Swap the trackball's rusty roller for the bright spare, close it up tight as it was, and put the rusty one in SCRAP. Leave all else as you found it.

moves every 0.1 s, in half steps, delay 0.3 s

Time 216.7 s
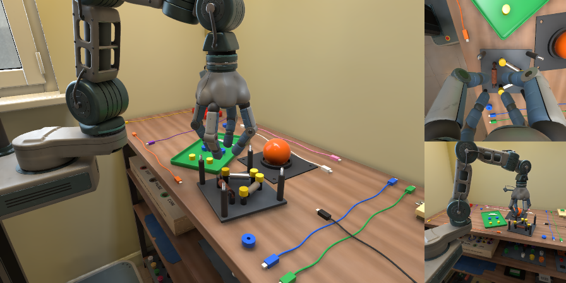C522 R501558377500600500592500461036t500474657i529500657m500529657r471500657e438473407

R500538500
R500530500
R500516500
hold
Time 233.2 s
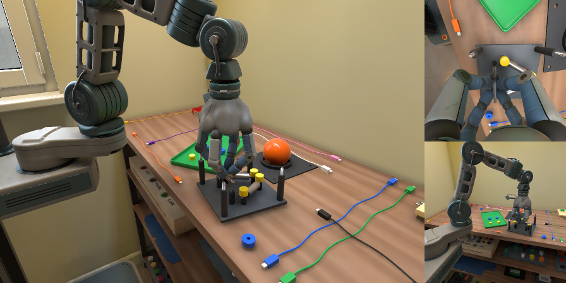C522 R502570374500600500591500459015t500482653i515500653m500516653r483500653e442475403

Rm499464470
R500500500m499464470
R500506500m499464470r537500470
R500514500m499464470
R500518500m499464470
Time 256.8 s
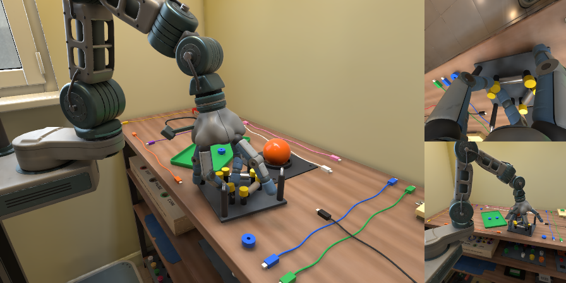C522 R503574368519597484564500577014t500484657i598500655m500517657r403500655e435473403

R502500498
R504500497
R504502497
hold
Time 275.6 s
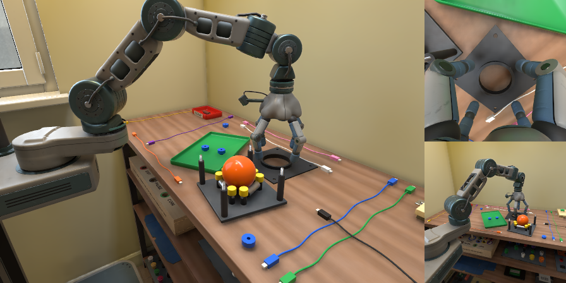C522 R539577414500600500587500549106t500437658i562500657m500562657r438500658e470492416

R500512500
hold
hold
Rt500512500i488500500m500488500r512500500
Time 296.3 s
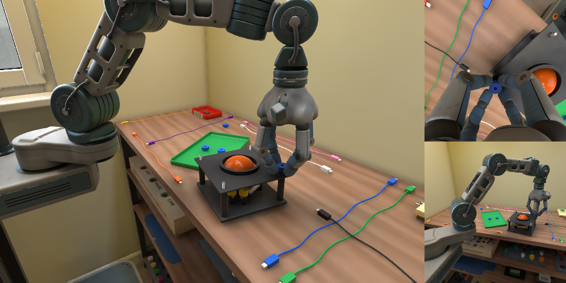C522 R531563368500600500474500597022t500480658i521500658m500521658r479500658e462487389

R500498502500614500500i482500491r516500492
R500498502500614500500
R500498500500612500500
R500498500500612500500
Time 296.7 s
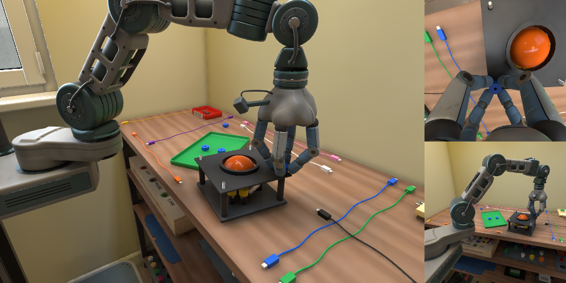C522 R531564368500600500554500584019t500481657i519500657m500519657r481500657e463488391

R500498500500614500500
R500498500500614500500
R500498502500614500500
R500498502500614500500
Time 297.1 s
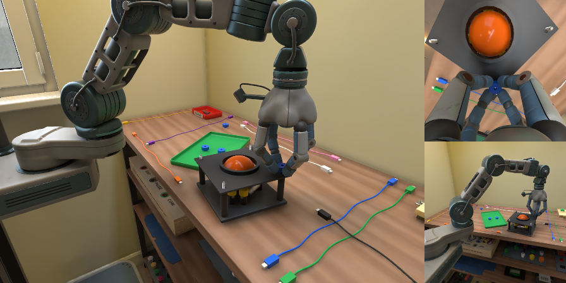C522 R530564368500600500598500517019t500481657i519500657m500519657r481500657e464488393

R502498500500614500500
R502498500500614500500
R500498500500614500500
R500498500500614500500
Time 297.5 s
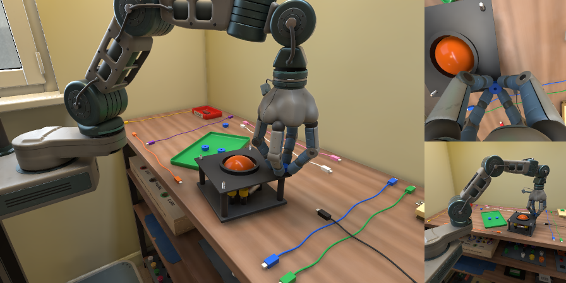C522 R530564368500600500579500439019t500481657i519500657m500519657r481500657e464489395

R500498500500614500500
R500498500500614500500
R500498500500612500500
R500498500500612500500
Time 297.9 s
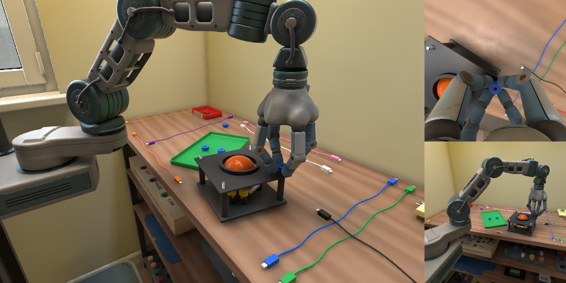C522 R531564368500600500508500400019t500481657i519500657m500519657r481500657e465490397

R500498500498614500500
R500498500498614500500
R500498500500614500500
R500498500500606500500
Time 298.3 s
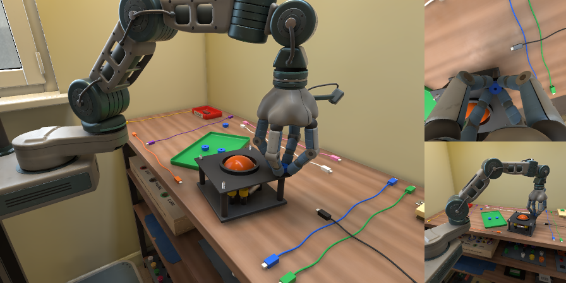C522 R531564368500600500440500420019t500481657i519500657m500519657r481500657e465492398

R500498500500568500500
R500498500500526500500
hold
hold
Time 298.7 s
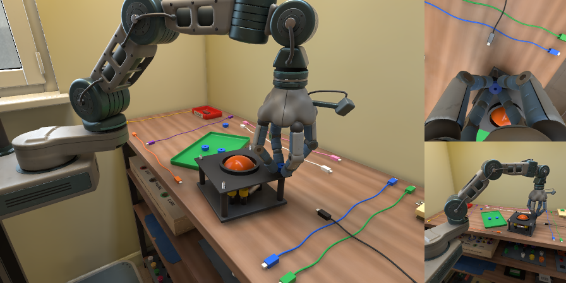C522 R531564368500600500400500495019t500481657i519500657m500519657r481500657e466493399

Rt500508496i487500494m500487494r512500494
R500498500500492500500t500503499i496500498m500495498r504500498
R500498500500454500500t500499500i501500500m500501500r499500500
R500500500500412500500t500497500i503500500m500503500r497500500
R500500500500390500500t500496500i504500500m500504500r496500500
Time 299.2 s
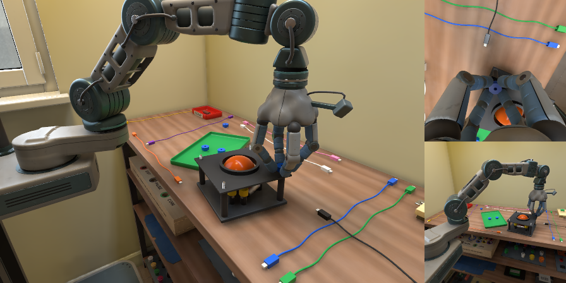C522 R531564368500600500400500499019t500481657i519500657m500519657r481500657e466493399

R500500500500386500500
R500500500500386500500t500497500i503500500e498498498
R500500502500386500500t500498500i502500500m500502500r498500500
R498500500500386500500
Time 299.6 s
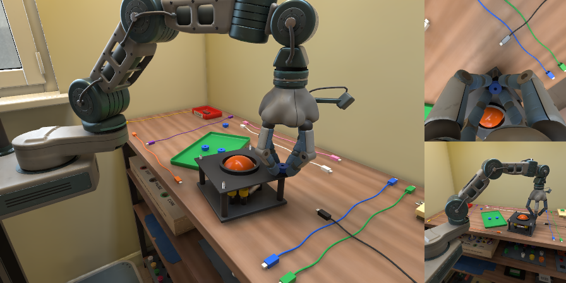C522 R531564368500600500420500441026t500478657i523500657m500523657r477500657e466492399

R500500498502386500500i501500500
R500500500502386500500t500499500
R500500502500386500500
R500500502500386500500
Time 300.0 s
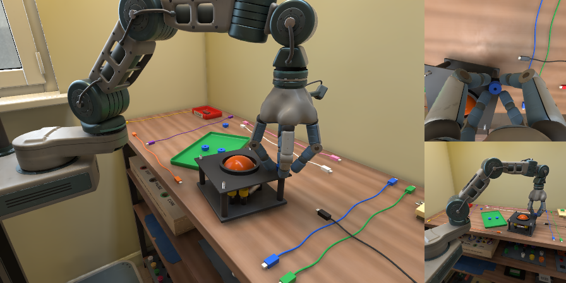C522 R531564368500600500490500401031t500475657i525500657m500525657r475500657e465491398

R500500500500386500500
R500500498500386500500
R500498500500386500500
R498498500500386500500
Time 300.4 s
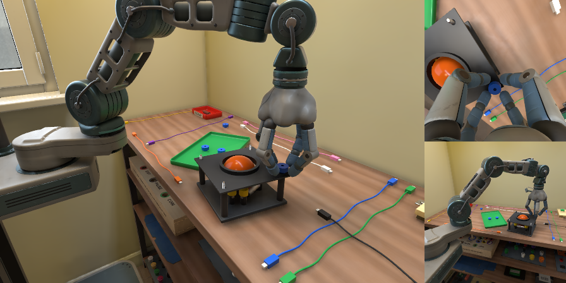C522 R531564368500600500567500426032t500474657i525500657m500525657r475500657e465490396

R500500500500386500500
R500500500500386500500
R500500500500386500500
R500500500500386500500
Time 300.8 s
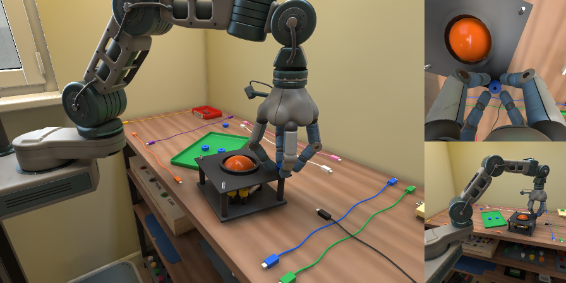C522 R531563368500600500600500500032t500474657i525500657m500525657r475500657e464489394

R500500500500386500500
R500500500500386500500
R500500500500386500500
R500500500500386500500
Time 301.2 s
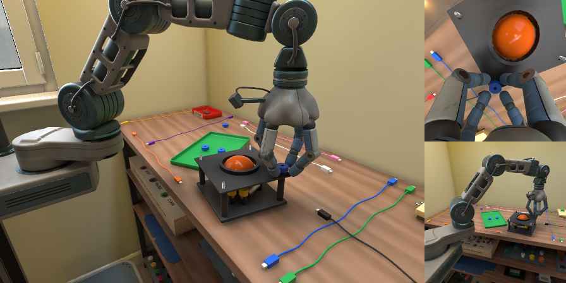C522 R531564368500600500567500574032t500474657i525500657m500525657r475500657e463488392

R500500500500386500500
R500498500500386500500
R498498500500394500500
R498500500500434498500
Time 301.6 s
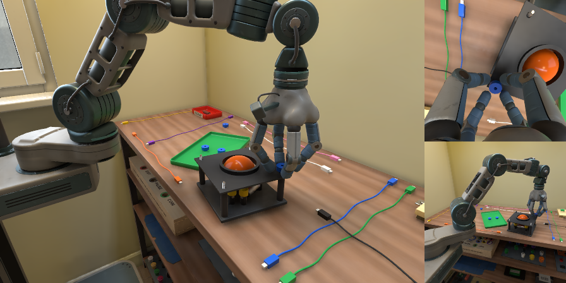C522 R531564368500600500490500600032t500474657i525500657m500525657r475500657e463488389

R500500500500476498500
R500500502500496500500
R500500500
hold
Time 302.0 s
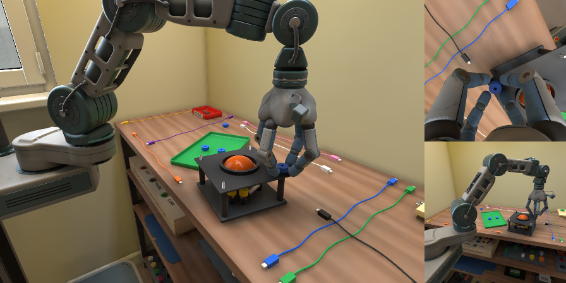C522 R531564368500600500435500576032t500474657i525500657m500525657r475500657e462487387

Rt500504500i495500500m500495500r504500500
hold
Rt500504500m500495500r504500500
R500500500500502500500t500504500i495500500m500495500r504500500
R500500500500510500500t500504500i499500500m500499500r504500500
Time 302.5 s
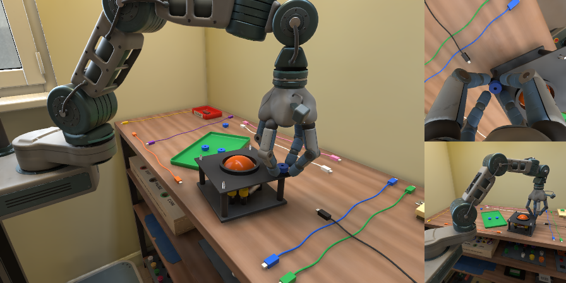C522 R531564368500600500435500576030t500475657i524500657m500525658r476500657e462487387

R500500500500546500500t500501499i497500498m500496498r502500499
R500500500500588500500t500505497i490500495m500489495r509500496
R500500502500610500500t500509495i483500492m500482491r515500492
R500500500500614500500t500510495i483500491m500482490r517500491
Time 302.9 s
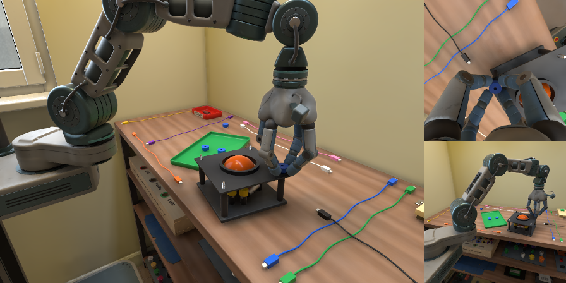C522 R531563368500600500437500578022t500480658i521500658m500521658r479500658e462487387

R502500500500614500500m500483491
R502498500500614500500i484500492
R500498500500612500500
R500498500500612500500
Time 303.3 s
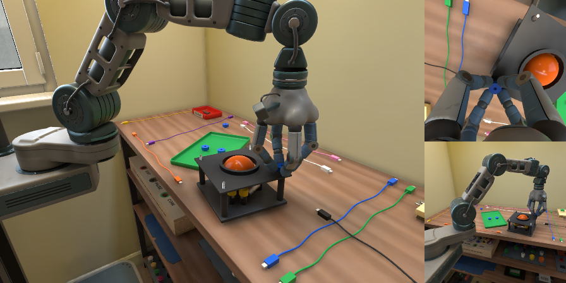C522 R530564368500600500504500600018t500481656i518500657m500518657r481500656e462487390

R500498500500614500500
R500498500500614500500
R500498500500614500500
R500498500500614500500
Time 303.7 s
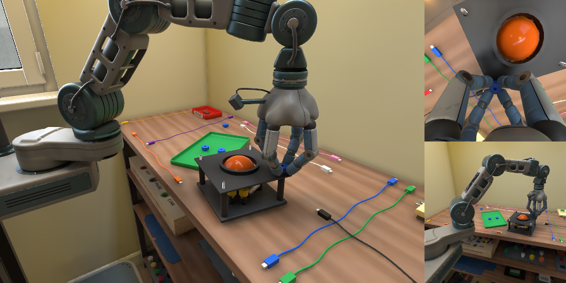C522 R531564368500600500576500565018t500481656i518500656m500518657r481500656e463488392

R500500500500614500500
R500500500500614500500
R500498500500614500500
R500498500500614500500
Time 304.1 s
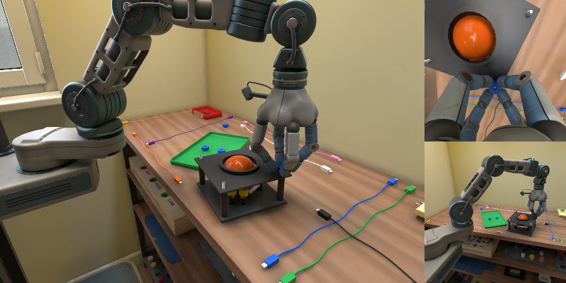C522 R531564368500600500599500487018t500481656i518500656m500518657r481500656e464489394

R500498500500614500500
R500498500500614500500
R500500500500612500500
R500498502500612500500
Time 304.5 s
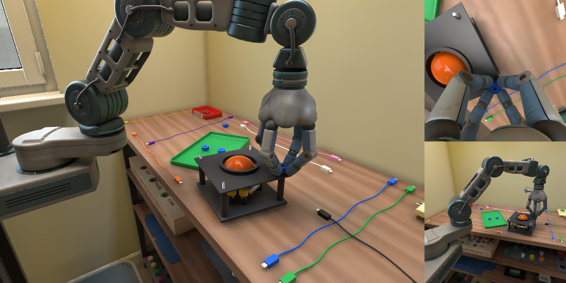C522 R531564368500600500557500418018t500481656i518500656m500518657r481500656e464490396

R500498502500614500500
R500500502500614500500
R500498502500614500500
R500498500500614500500
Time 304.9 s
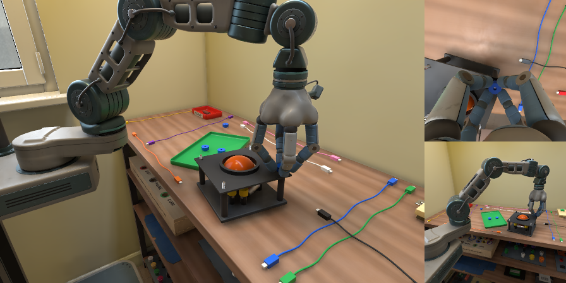C522 R531564368500600500479500402018t500481656i518500656m500518657r481500656e465491397

R500500500500614500500
R500498502500606500500
R500498502500568500500
hold
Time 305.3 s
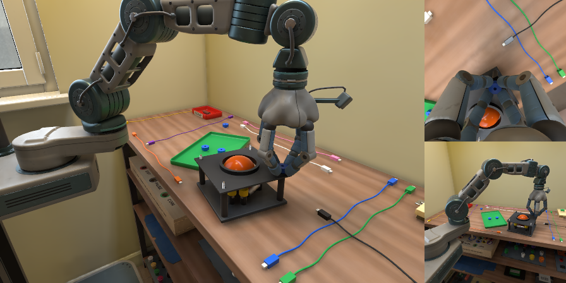C522 R531564368500600500413500450018t500481656i518500656m500518657r481500656e465493398

hold
hold
Rt500504498i492500496m500491496r508500496
R500498500500492500500t500499500i499500500m500499500r499500500
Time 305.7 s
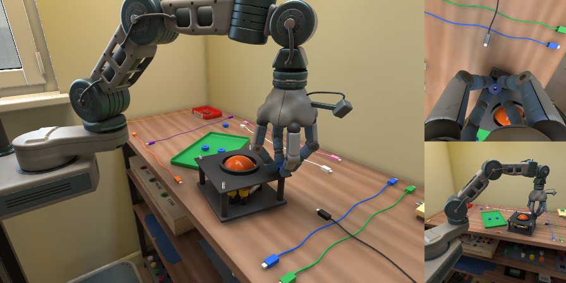C522 R530564368500600500400500499018t500481656i518500657m500518657r481500656e466493399

R500498500500452500500t500498500i502500500m500502500r498500500
R500500502500410500500t500497500i504500500m500503500r497500500
R500500502500390500500
R500500500500388500500t500498500e502498498
R500500498500386500500t500500499m500501499r499500500
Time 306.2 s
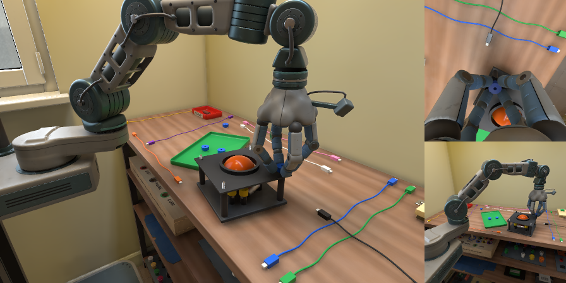C522 R530564368500600500400500493021t500480656i519500657m500520658r480500657e466493399

R500500500500386500500t500499500i501500500m500503499r498500500
R500500500500386500500t500498501i502500500m500503500
R500500498500386500500r498500501
R500500500500386500500
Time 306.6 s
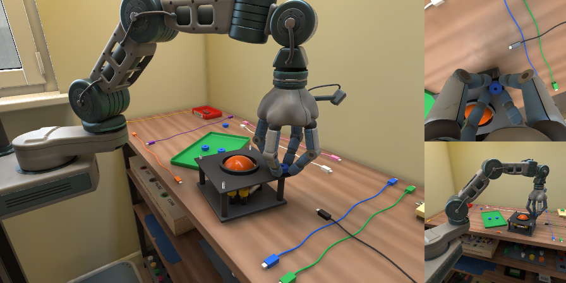C522 R531564368500600500443500418026t500477656i523500657m500522657r477500657e465492399

R500500500500386500500t500499501
R500500500500386500500r499500500
R500500500500386502500
R500500500500386502500
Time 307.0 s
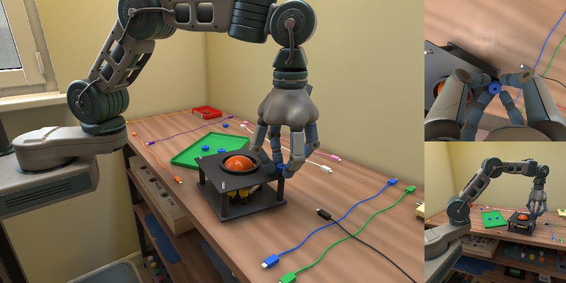C522 R531564368500600500522500403030t500476657i525500657m500525657r475500657e465491397

R500500500500388500500i501500501
R498500500502388500500
R500498500500386500500
R500500500500386500500
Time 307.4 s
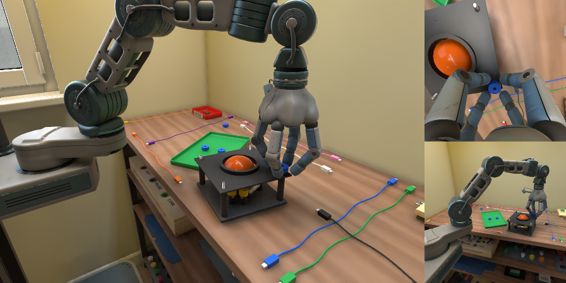C522 R531564368500600500587500451031t500475658i525500657m500525657r474500657e464489395

R500500502500386500500
R500500500500386500500
R500498500500386500500
R500498500500386500500
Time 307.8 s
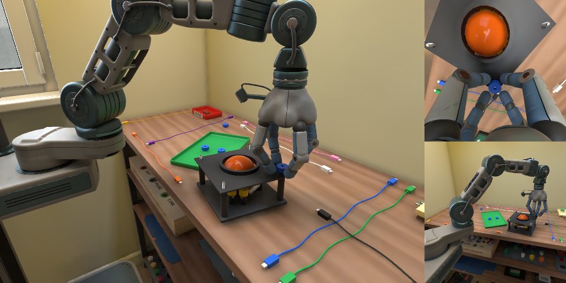C522 R531564368500600500595500531031t500475658i526500658m500525657r474500657e464488393

R500500500500386500500
R500500500500388500500
R500500500500388500500
R498500500500386500500
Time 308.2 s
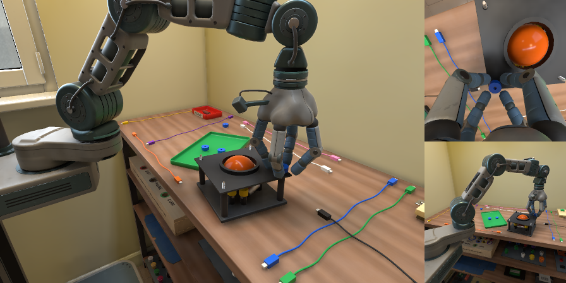C522 R531564368500600500540500591031t500475658i526500658m500525657r474500657e463488391

R498500500500394500500
R500500500500432500500
hold
R500500500500496500500
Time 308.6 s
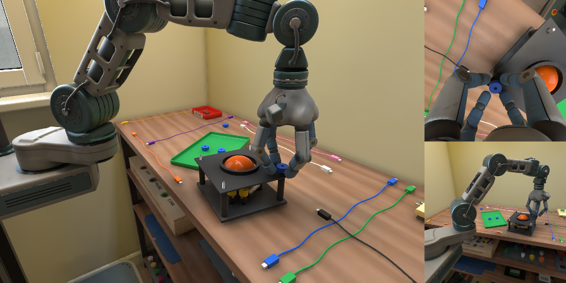C522 R531564368500600500460500592031t500475658i526500658m500525657r474500657e462487388

hold
hold
Rt500505500i494500500m500496500r505500500
hold
